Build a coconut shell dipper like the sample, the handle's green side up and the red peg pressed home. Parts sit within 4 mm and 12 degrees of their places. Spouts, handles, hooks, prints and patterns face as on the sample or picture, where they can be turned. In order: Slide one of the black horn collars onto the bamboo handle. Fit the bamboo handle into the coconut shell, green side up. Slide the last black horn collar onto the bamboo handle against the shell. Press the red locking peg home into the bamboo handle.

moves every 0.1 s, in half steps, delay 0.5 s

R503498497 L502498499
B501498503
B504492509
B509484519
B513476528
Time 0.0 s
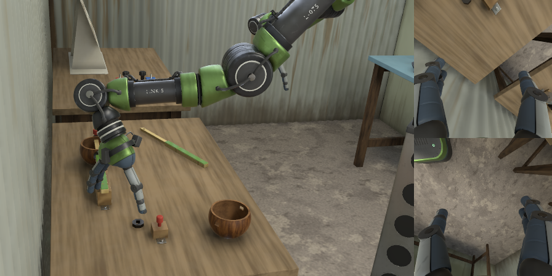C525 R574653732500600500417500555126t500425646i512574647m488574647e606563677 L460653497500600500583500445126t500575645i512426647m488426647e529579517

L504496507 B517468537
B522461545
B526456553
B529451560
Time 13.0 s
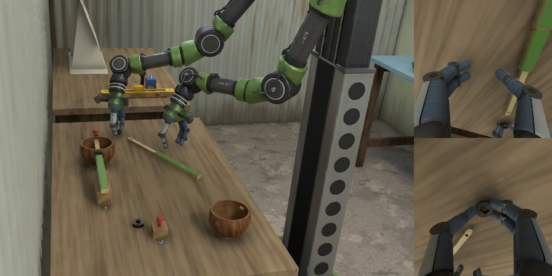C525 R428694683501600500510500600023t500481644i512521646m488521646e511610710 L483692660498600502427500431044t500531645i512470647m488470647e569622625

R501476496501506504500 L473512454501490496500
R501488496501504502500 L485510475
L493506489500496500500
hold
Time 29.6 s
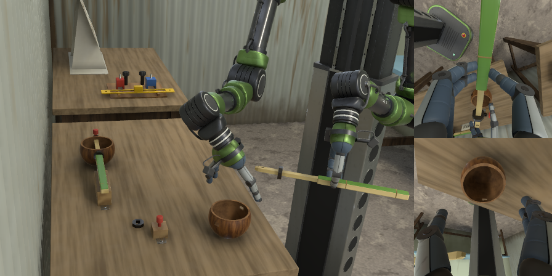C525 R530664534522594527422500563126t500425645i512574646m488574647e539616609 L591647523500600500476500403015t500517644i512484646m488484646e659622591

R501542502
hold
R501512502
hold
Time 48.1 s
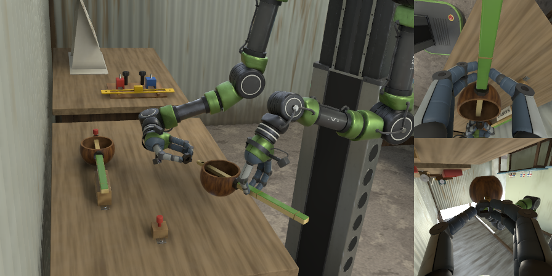C525 R496666578572507431569502573023t500480644i512520646m488520646e543625646 L542665538492600506431498428015t500517644i512485645m488485646e639626574

R512502492496496501500
R517504487
R519502485498496501500
R519502485 Lt500469483i500525489m500527486
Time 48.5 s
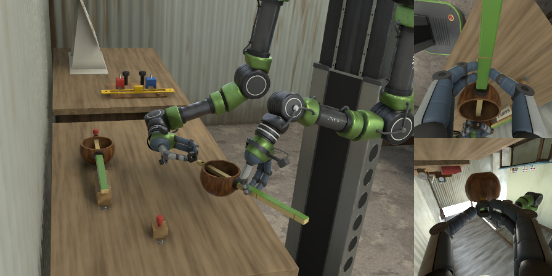C525 R499665578572504431569500572023t500480644i512520646m488520646e547626647 L542665537492600506431498428015t500517644i512485645m488485646e639626574

R519500485
R519500485
R520498482
R521498480
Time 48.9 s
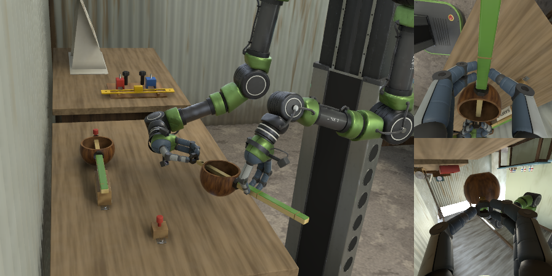C525 R500666577573503432568501573023t500480644i512520646m488520646e547626647 L542665538492600506431498428015t500516644i512484646m488484646e639626574

R525500477
R527500476
R527500476
R524498481
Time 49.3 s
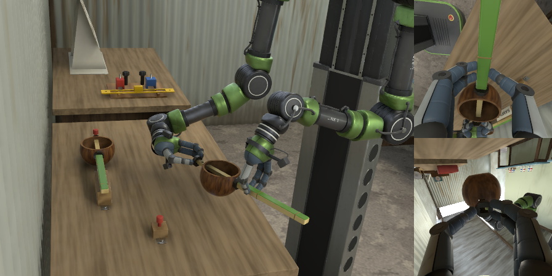C525 R503666574574503432568501574023t500480644i512520646m488520646e548626647 L542665537492600506431498428015t500516644i512484646m488484646e639626574

R519498485
hold
hold
hold
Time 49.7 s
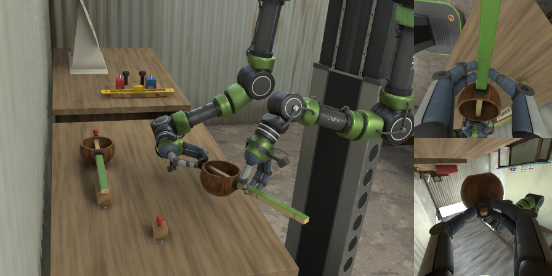C525 R507666571574503432568501574023t500480644i512520646m488520646e550626647 L542665537492600506430498428015t500516644i512484646m488484646e639626574

Rt500512496i500488496m500488496
Rt500504499i500496499m500496499
Rt500499500i500501500m500501500
Rt500498500i500502500m500502500
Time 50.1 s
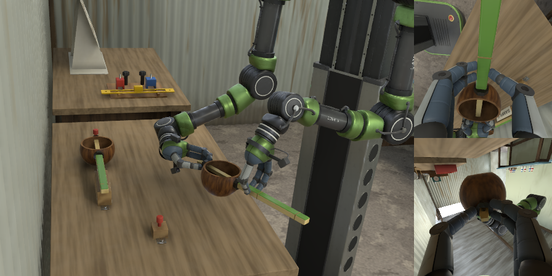C525 R509666568574503432568501574023t500480644i512520646m488520646e552626648 L542665537492600505430498428015t500516644i512484646m488484646e639626574

Rt500498500i500503500m500503500
Rt500497500i500504500m500504500
Rt500494500i500506500m500506500
Rt500494501i500505501
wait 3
Rt500499500
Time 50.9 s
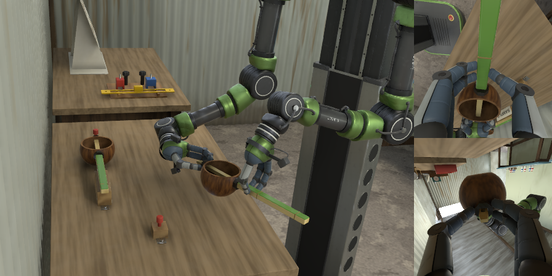C525 R510666568574503432568501574030t500476644i512524646m488524646e552626648 L542665537492600506431498428015t500516644i512484646m488484646e639626574

hold
R501500502
R499500504
R488498516
R474498528
R449496543502498506500
R429494551506496515500
R414492536517490531500
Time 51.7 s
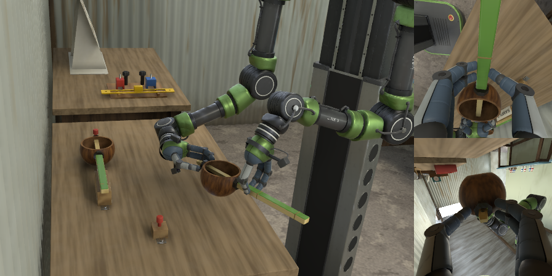C525 R510666568574503432568501574041t500470645i512528647m488528646e552626648 L542665537492600506431498428015t500516644i512484646m488484646e639626574

R412492512524488543500
R418490479531484552500
R428490455532484558500
R439490436533484559500
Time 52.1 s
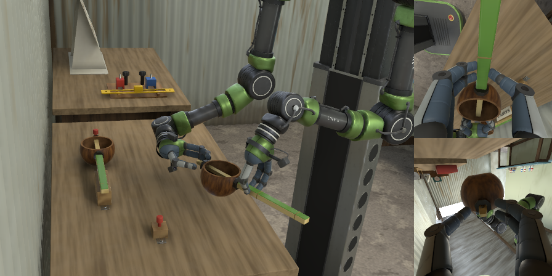C525 R506666572574503432568501574042t500470645i512528647m488528646e550626647 L542665537492600506431498428015t500516644i512484646m488484646e639626574

R450492424533484559500
R463492417532484558500
R474492412532484558500
R485494409532484558500
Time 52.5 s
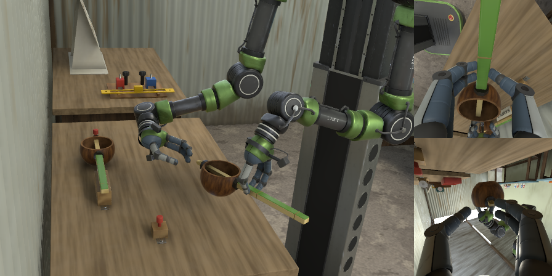C525 R491666575575526439562506578042t500470645i512528647m488528646e540625645 L542665538492600505431498428015t500516644i512484646m488484646e639626574

R495496406533484559500
R503498406531484560500 Lt500470483i500526488m500528485
R512500406530484558500
R518506406530484558500
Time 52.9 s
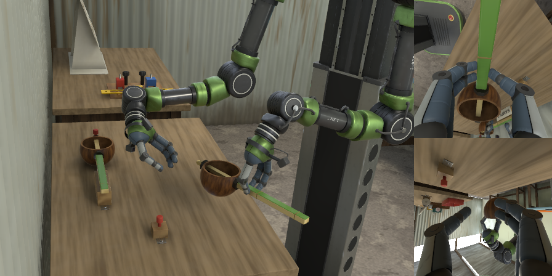C525 R482666564565560454551510585042t500470645i512528647m488528646e533623639 L542665537492600505431498428015t500516644i512484646m488484646e639626574

R521512409530484558500
R523524417529486554500
R522532428525488547500
R517540450518492535500
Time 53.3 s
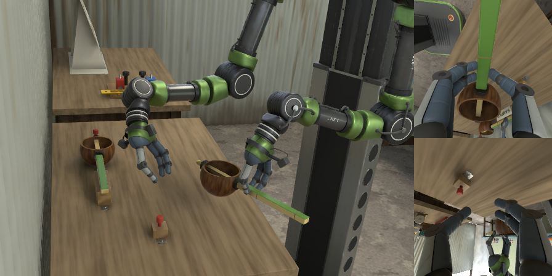C525 R479666549544585473539509592042t500470645i512528647m488528646e532621631 L542665537492600505431498428015t500516644i512484646m488484646e639626574

R511538470510494520500
R507528488
R503514497501500504500
hold
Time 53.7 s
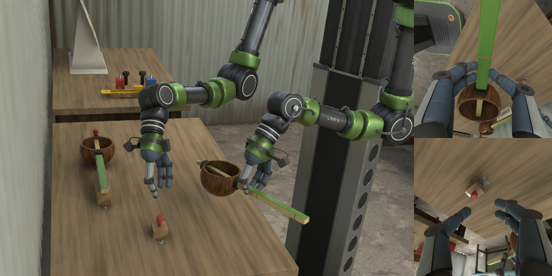C525 R482668534516598492528504596042t500470645i512528647m488528646e533619622 L542665537492600505431498428015t500516644i512484646m488484646e639626574

hold
hold
R497510503
R493522504500498500500
